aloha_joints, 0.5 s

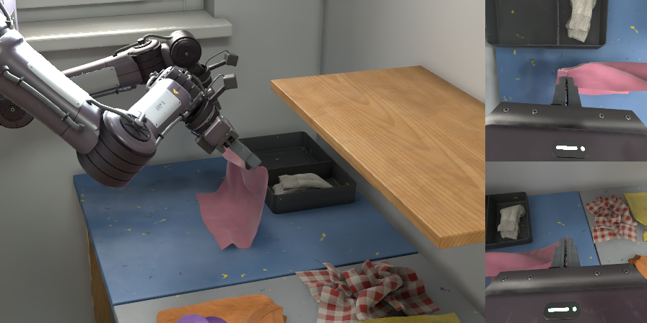R joints 48 15 -78 91 -23 -79 95, 557 37 186, 72 -7 -69, 2 -99 12, 2. L joints 0 0 2 108 3 -87 -1, 518 245 160, 35 1 -94, 7 -100 1, 2. Torso joints 844. Base. Camera 300 -1371 845, 15 90 -42, 99 -16 1
[0.006, -0.001, 0.034, 1.880, 0.053, -1.522, -0.015, 0.02, 0.842, 0.266, -1.360, 1.581, -0.404, -1.381, 1.654, 0.02, 0.844, 0.000, 0.000, 0.000]

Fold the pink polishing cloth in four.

[0.177, 0.001, 0.042, 1.569, 0.064, -1.516, 0.006, 0.00, 0.818, 0.020, -1.197, 1.093, -0.502, -1.284, 1.472, 0.05, 0.844, 0.000, 0.000, 0.000]
